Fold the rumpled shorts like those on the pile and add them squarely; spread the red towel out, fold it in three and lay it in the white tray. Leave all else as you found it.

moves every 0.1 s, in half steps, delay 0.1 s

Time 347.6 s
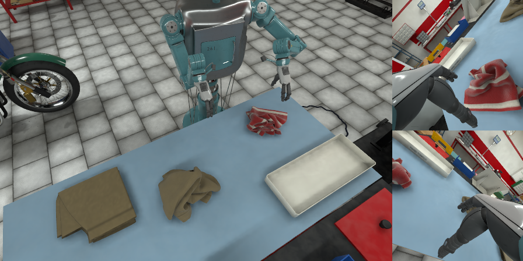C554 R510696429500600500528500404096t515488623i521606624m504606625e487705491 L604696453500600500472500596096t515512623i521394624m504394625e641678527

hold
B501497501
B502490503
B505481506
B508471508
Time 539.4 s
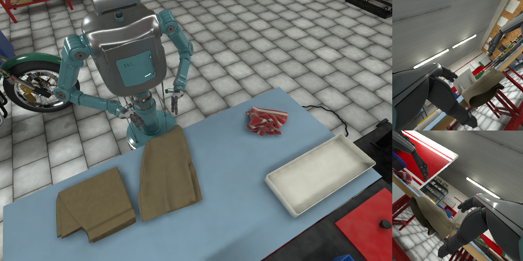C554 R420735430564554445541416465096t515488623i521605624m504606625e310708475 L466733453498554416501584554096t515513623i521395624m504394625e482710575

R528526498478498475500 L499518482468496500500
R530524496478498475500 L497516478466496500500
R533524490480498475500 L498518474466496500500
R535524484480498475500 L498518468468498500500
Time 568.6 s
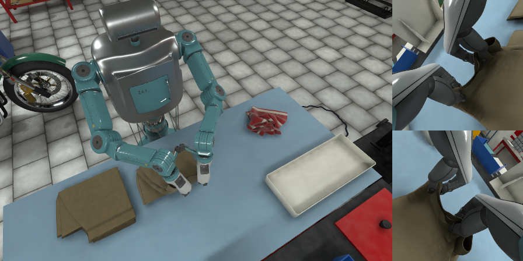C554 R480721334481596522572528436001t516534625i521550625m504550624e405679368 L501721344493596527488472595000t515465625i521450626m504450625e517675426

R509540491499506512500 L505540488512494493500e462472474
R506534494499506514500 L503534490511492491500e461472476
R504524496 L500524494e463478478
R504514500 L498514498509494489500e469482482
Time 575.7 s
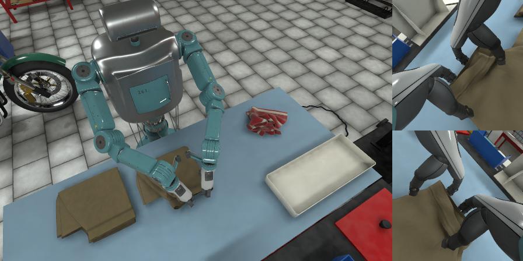C554 R481728331488595530570529435075t515502625i521592626m504592625e407680370 L502729343483594528487469594075t515498625i521408626m504408625e515672424

R495464490497502488500 L512462497488500503500
R491458487495502486500 L512456499486500505500
R485456487495502488500 L514456501484498503500
R479458489493502488500 L514460505486498501500
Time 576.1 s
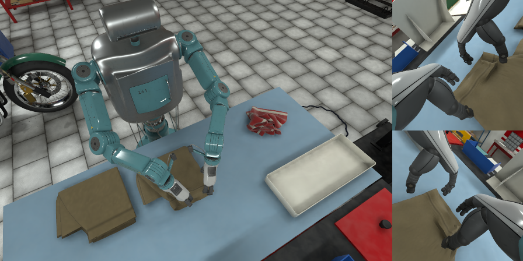C554 R479721329497596526572521434075t515502625i521592626m504592625e403681368 L504720342480596519488478597075t515498625i521408626m504408625e521672427

R474464492493502492500 L513464511488498499500
R470468492492502496500 L513466515492498498500
R468470496494502498500 L513470519494496496500
R462470498494504500500 L511470523494496494500
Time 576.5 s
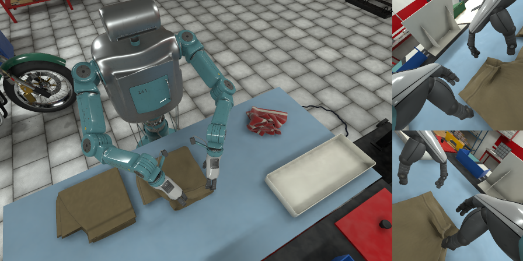C554 R473712327502598520572512431075t515502625i521592626m504592625e393682366 L507712344481598510485487598075t515498625i521408626m504408625e530673433

R456472499492504499500 L508472527494496494500
R452474501492502499500e446500495 L508474533494498496500
R446478505492502498500 L508478537494498496500e534498532
R441480508492504498500 L507480541494498496500
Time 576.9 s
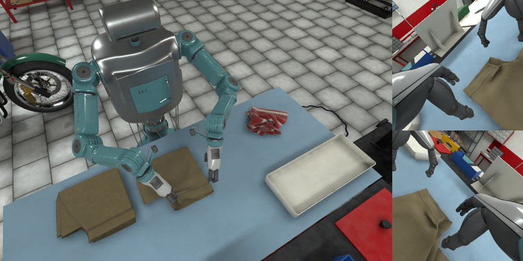C554 R463707327504599514570507429075t515502625i521592626m504592625e382683365 L509707351485599505482492598075t515498625i521408626m504408625e537674440

R437482510494504498500 L507482547494496496500
R433484512494502500500 L507486551496496496500
R433490512494502500500 L505490550496498494500
R437494512494502500500 L503494548496498496500
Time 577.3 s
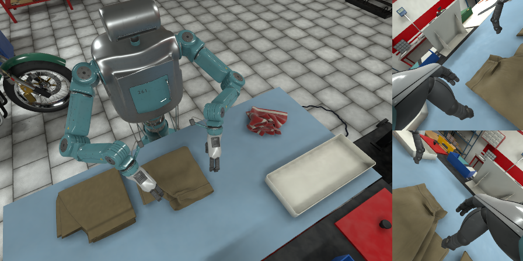C554 R451703329505599509569503427075t515502625i521592626m504592625e371684366 L511703360488599501480497598075t515498625i521408626m504408625e542674446

R447496513496502500500 L501496540496498498500
R459498511496502500500 L502498530498498498500
R478500505 L501500518
R492500499500500500500
